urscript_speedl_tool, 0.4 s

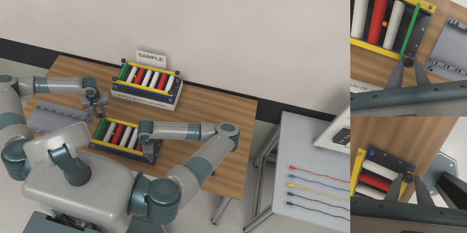R -109 1339 588, 0 100 0, 4 0 -100, 34. L -387 1341 816, 0 100 -1, -97 0 -23, 27. Base. Camera 2235, 1 86 52, 100 -1 0

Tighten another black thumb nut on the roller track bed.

speedl(in_tool([0.001, 0.001, 0.001, 0.00, 0.01, -2.05]), a=5) # right
rq_move(187) # right
speedl(in_tool([0.000, -0.002, 0.000, -0.01, 0.01, -0.63]), a=5) # left
rq_move(172) # left
set_base([0.000, 0.000, 0.000])
